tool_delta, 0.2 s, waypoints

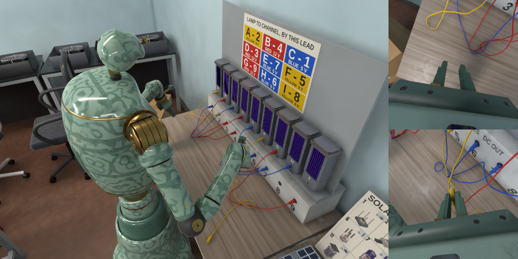R 134 830 760, 6 86 50, 99 1 -14, 11. L -180 825 1188, 32 93 19, 53 -1 -85, 28. Base. Camera 981, -4 63 78, 100 6 0

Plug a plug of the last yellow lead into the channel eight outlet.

R469547484480500533495 L500500500 B500500500
